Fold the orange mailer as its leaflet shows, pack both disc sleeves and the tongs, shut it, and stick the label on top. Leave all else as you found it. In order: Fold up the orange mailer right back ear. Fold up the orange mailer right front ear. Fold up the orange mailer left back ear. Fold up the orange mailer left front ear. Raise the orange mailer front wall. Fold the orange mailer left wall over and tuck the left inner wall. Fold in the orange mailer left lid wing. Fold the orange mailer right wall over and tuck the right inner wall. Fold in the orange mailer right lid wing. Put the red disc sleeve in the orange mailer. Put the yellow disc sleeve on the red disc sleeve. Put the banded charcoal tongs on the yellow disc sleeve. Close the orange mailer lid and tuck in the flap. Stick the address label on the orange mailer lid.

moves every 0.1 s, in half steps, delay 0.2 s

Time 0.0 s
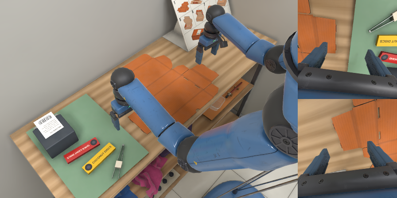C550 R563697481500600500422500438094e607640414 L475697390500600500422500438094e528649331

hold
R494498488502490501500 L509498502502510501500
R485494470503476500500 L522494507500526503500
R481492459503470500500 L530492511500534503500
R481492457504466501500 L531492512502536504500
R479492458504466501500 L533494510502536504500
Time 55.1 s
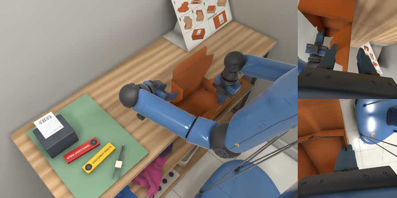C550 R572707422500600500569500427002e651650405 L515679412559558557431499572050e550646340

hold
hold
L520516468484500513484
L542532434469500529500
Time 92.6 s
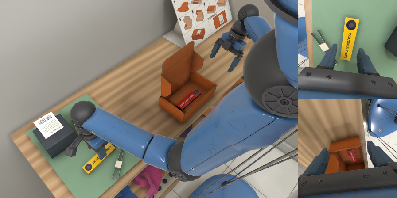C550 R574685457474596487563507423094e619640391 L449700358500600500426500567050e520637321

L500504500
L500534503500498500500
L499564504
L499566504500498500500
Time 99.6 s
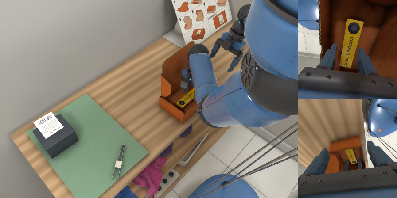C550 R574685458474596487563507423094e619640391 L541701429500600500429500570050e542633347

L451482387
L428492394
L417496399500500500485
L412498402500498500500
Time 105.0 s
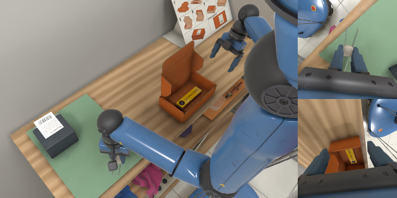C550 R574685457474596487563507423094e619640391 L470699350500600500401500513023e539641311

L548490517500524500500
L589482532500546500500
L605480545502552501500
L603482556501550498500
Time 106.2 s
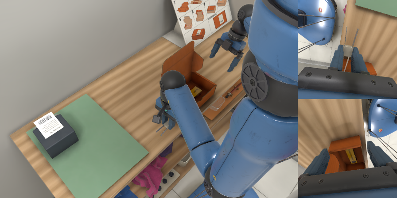C550 R574685457474596488563507423094e619640391 L518694389499600500428499569023e542641312

L576502594
L574504594
L557508596501500498500
L534512593
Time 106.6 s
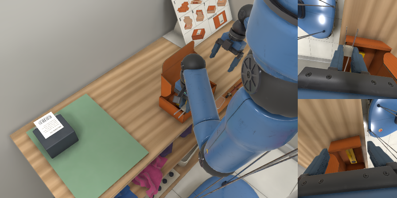C550 R574685457474596488563507423094e619640391 L536695409499600500429500570023e541639329

L509518586
L489526575
L485542552
L490552525
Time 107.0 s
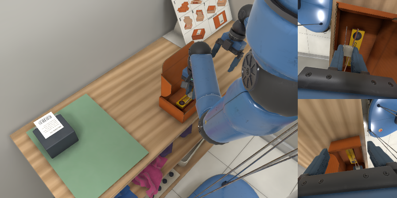C550 R574685457474596487563507423094e619640391 L539700427500600500429500570023e541632348

L497546508
L499532502500500500514
L500514500
L500502500
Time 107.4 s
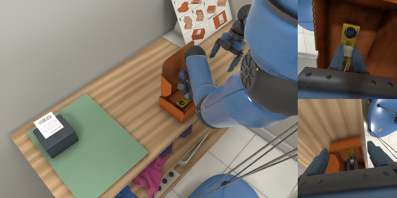C550 R574685457474596487563507423094e619640391 L538710430500600500429500570023e541629354

hold
hold
hold
hold
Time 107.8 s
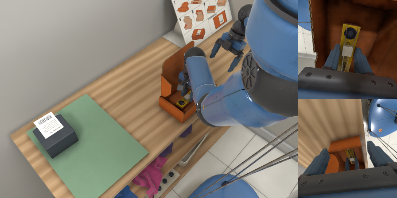C550 R574685457474596487563507423094e619640391 L538710431500600500429500570037e541629354

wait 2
L503458492
L508420481
L516428451
L517456424501500498500
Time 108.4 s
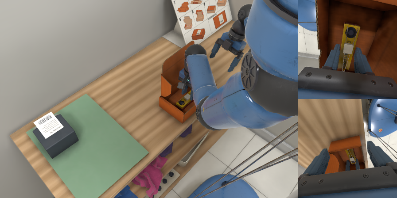C550 R574685458474596487563507423094e619640391 L539701429500600500429500570037e541632349

L500476416510500490500
R497494498503500500496 L480486423518500484500
R477470490513500503500 L462494439522500479500
R456444481525500504500 L453496453524500476533
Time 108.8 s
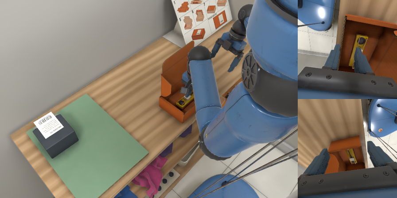C550 R574684457474596488563508423094e619640391 L538694412506600508429499570037e541639328

R448430479531498506500 L450496460525500474500
R447428476529498508500 L450498470524500476500
R446432475528498507500 L446514503518500484500
R441440474526498505500 L446528533510500490500
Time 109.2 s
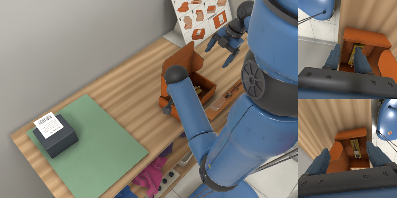C550 R563670453470595508563526427090e621641384 L527694404525593526429500570039e541641314

R436452472523500506500 L465522531
R429462467519500505500 L487508513
R426468462515498504500
R425470459512498504500
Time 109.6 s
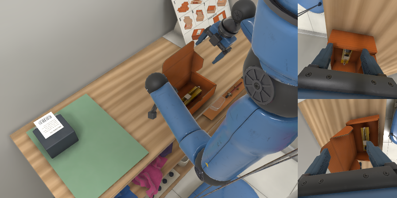C550 R548659447467591526563541434090e621641383 L520698409530591530429501570070e538640319

R425474456512500504500
R430476460512500504500
R456486478508498503500
R487496494
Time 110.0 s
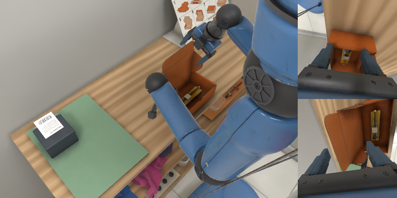C550 R532653437465587534562549439090e615640385 L520698408530591530429500570070e538640319

R500500500500500500500
hold
hold
hold
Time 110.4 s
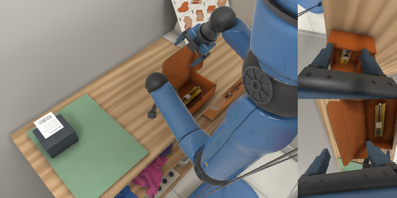C550 R530653437464587535562550439090e614640385 L520698409529591530429500570070e538640319

hold
hold
R498500499
hold
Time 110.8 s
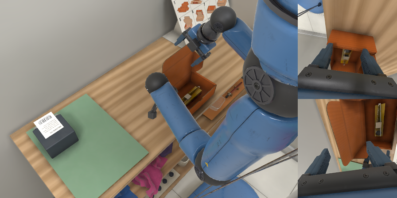C550 R530653437464587535562550439090e614640385 L520698408530591530429500570070e538640319

hold
hold
R492520507 L501504498
R485542516500498500500 L504510498502498501500
R481550521 L504512498
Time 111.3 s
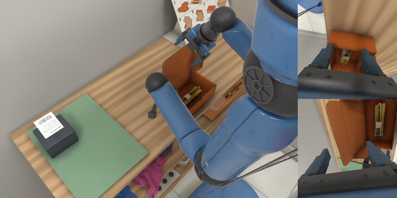C550 R530653437464586535562550439090e614640385 L520698409529591530429500570070e538640319

R481544518500498500460 L504512498501498498500
R490526510500500500460 L504516498
R498508503500500500460 L501520498500500500500
R500500500500500500460
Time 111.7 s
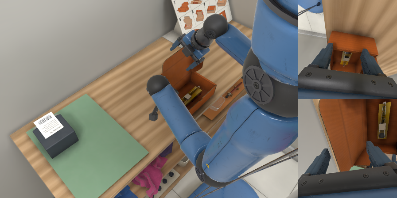C550 R526663441464587534563550440090e613640386 L521701408529590531428500569070e538640318

R500498500500500500460 L500510497
R500500500500500500460
R499504502502500504460
R501514498516500518465
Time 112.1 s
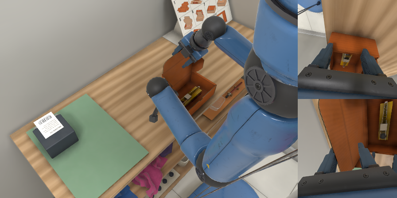C550 R526663441464586535562550440042e613640386 L521702408530590531428500569070e538640319

R505524497532500533500
R504530498541502542500
R502520501542502546500
R502518501536500539500
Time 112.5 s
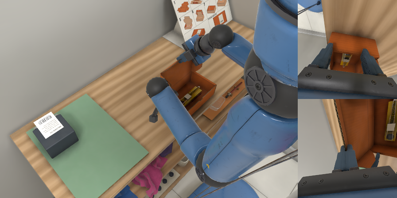C550 R526663440449570549550571451002e630641378 L521702408530590532428500569070e538640319

R500514503528500530500
R499512504524500524500
R499510502523498523500
R497508500519498521500
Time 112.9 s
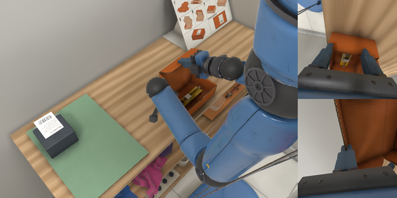C550 R527666440434538565527593473002e641639374 L521702408530590531428500569069e538640319

R497506500518498519500
R499506502518500519500
R498506503516500518500
R498506503518500519500
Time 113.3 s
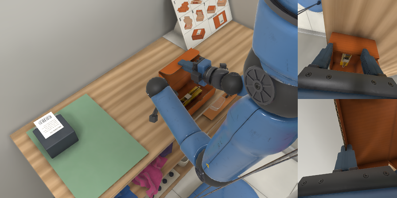C550 R527668440429517569512599488002e641639375 L521702408530590531427500569069e538640319

R496506505521500522500
R496506505521500525500
R496506505523500526500
R496504505526500528500
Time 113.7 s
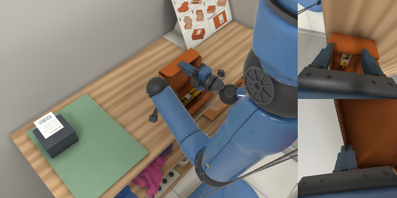C550 R526669440428496569497600503002e637640376 L521702408530590531427500569069e538640319

R496504505528502530500
R498500503518500522500
R500492503495502496500
R504486501476502476500 L501510496
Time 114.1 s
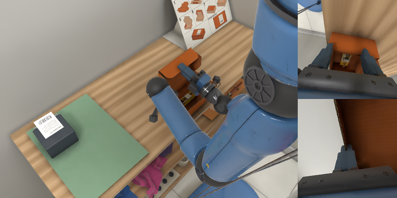C550 R526672440431470566478595521002e625641380 L521702408530590532427500569069e538640319

R508484496472502470500
R507488495476500476500
R501492498481500479500
R499492502484500482500
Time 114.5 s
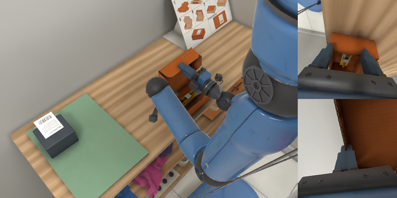C550 R527669440429493570495600505002e638639376 L521702408530590531428500569069e538640319

R500492500484500482500
R503494500484500482500
R503494500485500483500
R502494501484500482500
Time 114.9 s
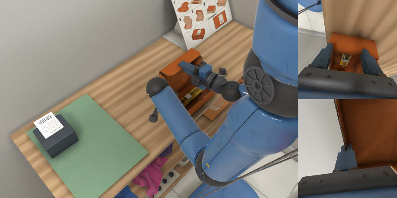C550 R527668439429514569510599490002e642639374 L521702408530590531428500569069e538640319

R500494503481500479500
R499496504481500479500
R500496503481500479500
R500498503482500478540
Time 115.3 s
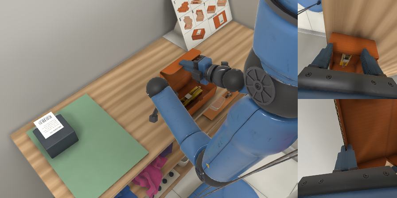C550 R527666439432534565524594476002e641639374 L521702408530590531428500569069e538640319

R499500502482500478540
R498502503484500482540
R499504502490500490540
R495510506497500495540
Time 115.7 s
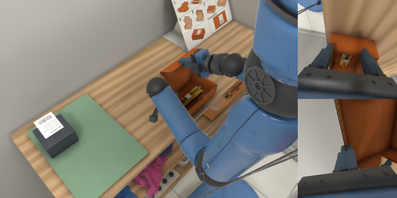C550 R527665439439553558538585463002e636640376 L521702408530590531428500569069e538640319

R485536516495500493540
R479558519490500490540
R487558510485500483538
R504548495483500479500
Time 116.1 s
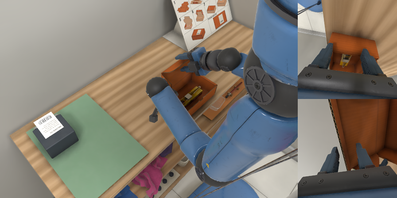C550 R525671441442560555543580458058e631640377 L521702408530590531428500569069e538640319

R522532479479500478500
R537518466474500475500
R548508456472500470500
R555510449472500468500
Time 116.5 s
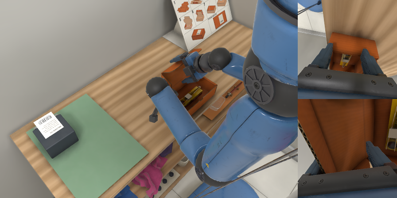C550 R527680439452576545554565447089e627641379 L521702408530590531428501569070e538640319

R554512451472500468500
R549514454472500468500
R540516463472500470500
R534516470474500472500
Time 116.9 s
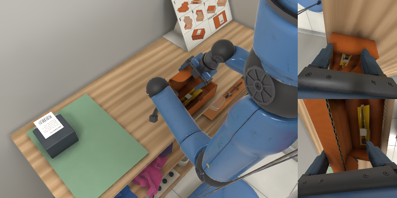C550 R539681428471592527566540436089e626641379 L521702408530590531428500569069e538640319

R527518475475500473500
R523520480479500475500
R520522485482500478500
R513522490487500484471
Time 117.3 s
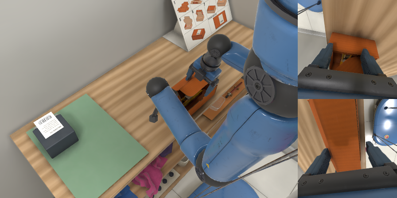C550 R545684422489599509571514431088e621641382 L521702408530590531428500569069e538640319

R500524500492500491500
R492522507495500493500
R493514505
hold
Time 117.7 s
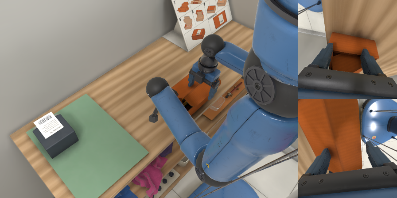C550 R547688420499600500572501431074e617641384 L521702408530590531428500569069e538640319

hold
R503506500516506518500
R508510499532510533494
R507508501532506533500
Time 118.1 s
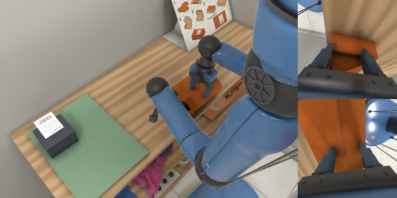C550 R546690421498600502572503430059e621641382 L521702408530590531428501569070e538640319

R498504506529502528490
R493500509526500525500
R490500510526500525493
R490500510526500525500
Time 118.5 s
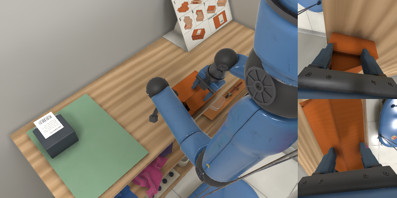C550 R547691421476594525565535432050e636640376 L521702408530590531428500569069e538640319

R491500508527500527494
R493504509529500531500
R494506508529500531500
R495504503519500518500
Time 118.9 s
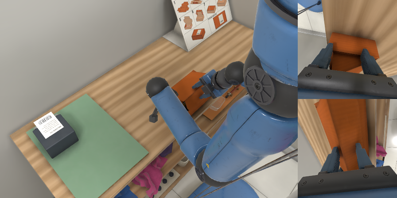C550 R545691423458580544555560442040e647637374 L521702408530590531428500569069e538640319

R496502502
hold
hold
L500516497
